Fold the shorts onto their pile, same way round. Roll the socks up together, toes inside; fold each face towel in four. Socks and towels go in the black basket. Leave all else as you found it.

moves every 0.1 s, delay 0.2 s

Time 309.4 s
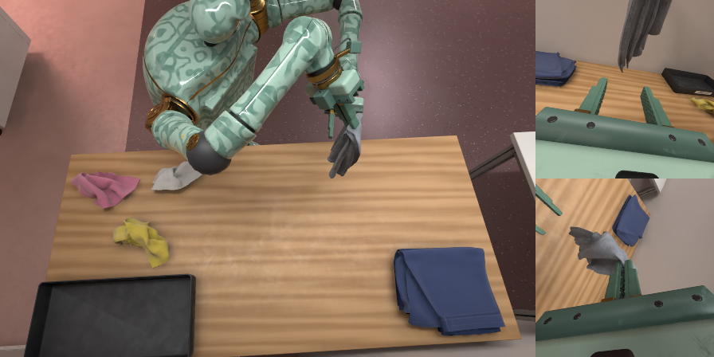C569 R549649340554574461560433456004e470639318 L554703361487518402401498513054e564681486

R500499514
R500500515
R501500514
R501499514
R501499514
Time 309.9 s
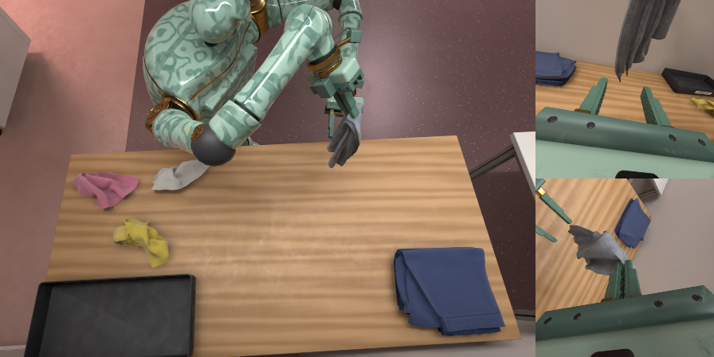C569 R550649348554574460560433456004e472637323 L554703361487518402401498513054e564681486

R501499514
R501499514
R501499514
R501500514
R500500514
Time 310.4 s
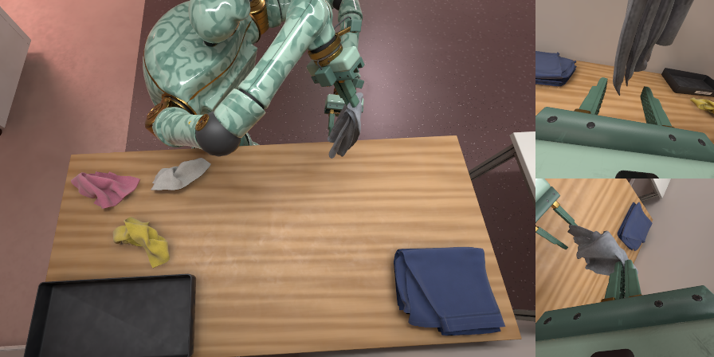C569 R550649354554574460560433456004e475636328 L554703361487518402401498513054e564681486

R500499513
R501499510
R501500507
R500500504
hold
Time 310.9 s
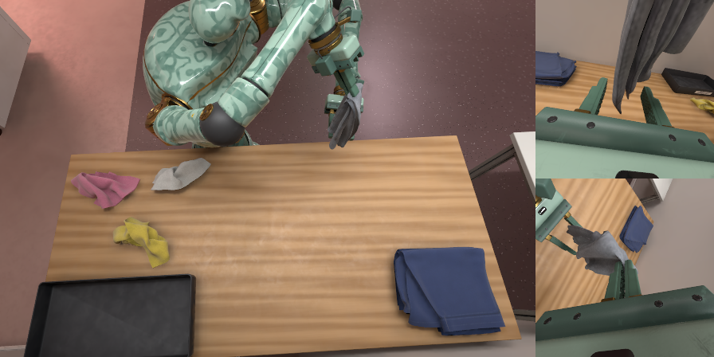C569 R551649362554574460560433456004e477634332 L554703361487518402401498513054e564681486

hold
hold
hold
hold
hold
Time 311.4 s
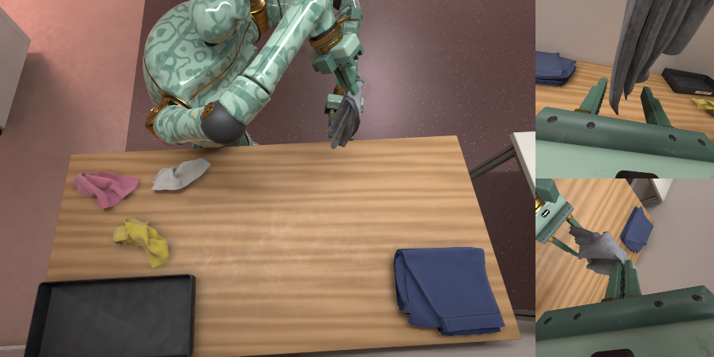C569 R551649363554574460560433456004e477634333 L554703361487518402401498513054e564681486

hold
hold
hold
hold
hold
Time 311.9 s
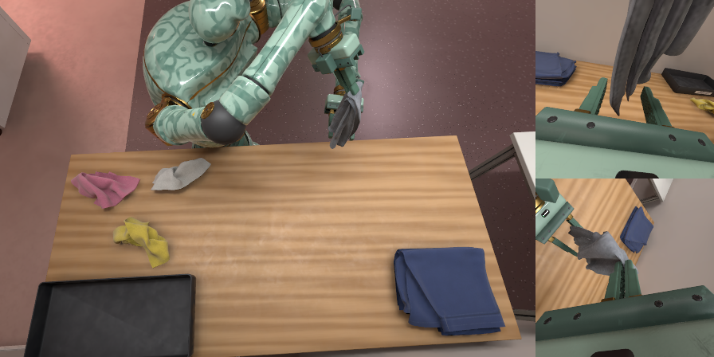C569 R551649363554574460560433456004e477634333 L554703361487518402401498513054e564681486

hold
hold
hold
hold
hold
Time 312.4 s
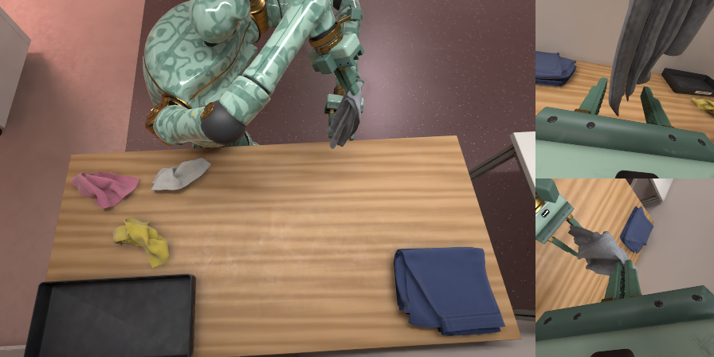C569 R551649363554574460560433456004e477634333 L554703361487518402401498513054e564681486

hold
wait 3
L500499500500500500460
L500499500500500500460
L499499500500500500460
L499500500500500500485
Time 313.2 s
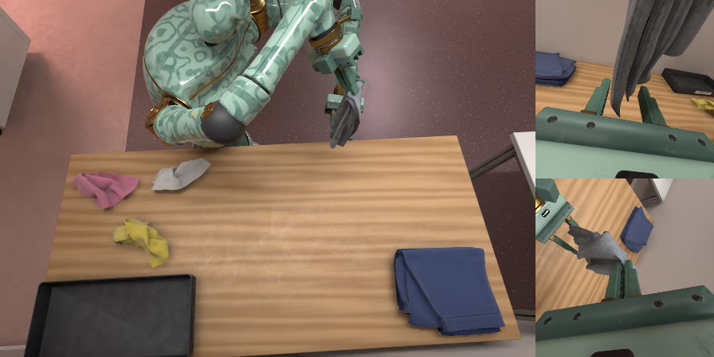C569 R551649363554574460560433456004e477634333 L555703361487518402401498513030e564680486

hold
hold
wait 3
R493500501500499501500
R486502501501498502500
R479505501503498503500
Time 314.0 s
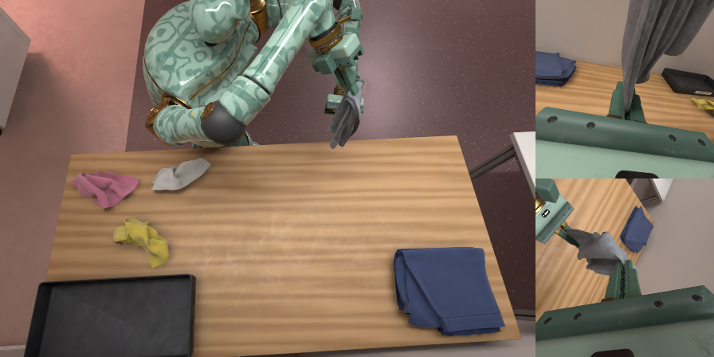C569 R551649363554574460560433456004e477634333 L554703361487518402401498513004e564681486

R475507501503497504500 L499499500
R474509501503497505500
R475510502503497506500
R476511502503497506500
R476512502503497505500
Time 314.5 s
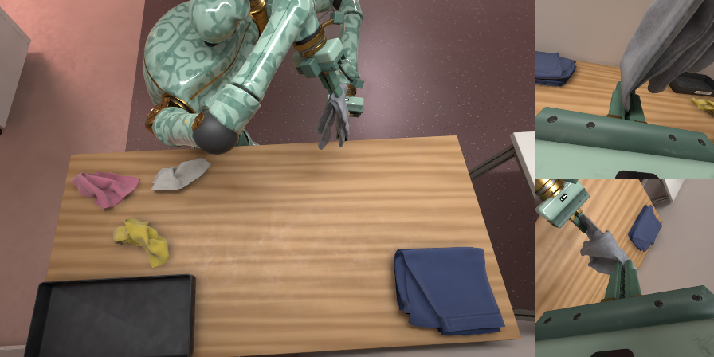C569 R541652363551579466565438456004e473635327 L554703361487518402401498513004e564680486

R477514502503497505500
R477515502503497505500
R478516502503497505500
R478518502503497505500
R480519502502497505500
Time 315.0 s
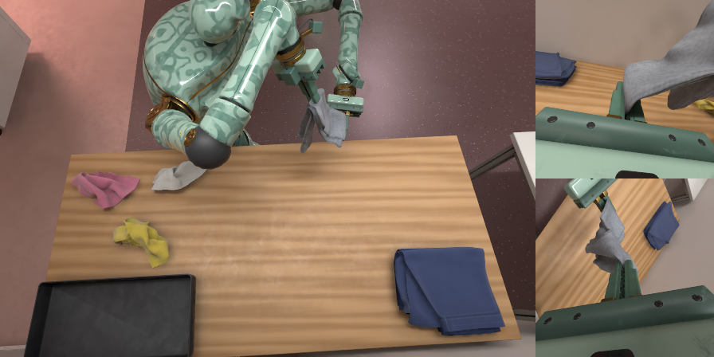C569 R528659364546585473573447457004e469637320 L554703361487518402401498513004e564680486

R482520503502497505500
R484521503503497505500
R485521503503497505500
R486522502503497506500
R487524503503497506500e507519492
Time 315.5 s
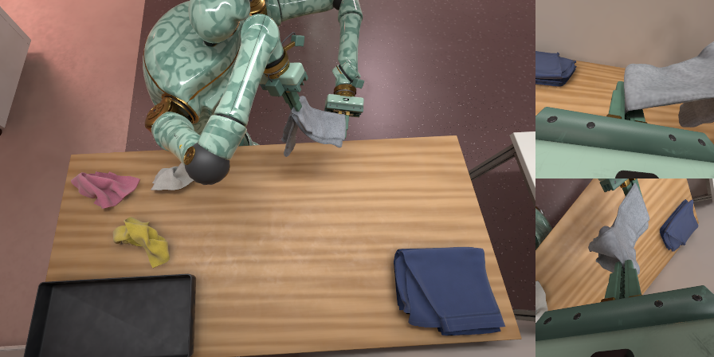C569 R518670365540589480579455459004e469644313 L554703361487518402401498513004e564680486

R489525503502497506500e508521491
R491525502502497506500
R493525502502497506500
R495526503503497505500
R498525502503497505500
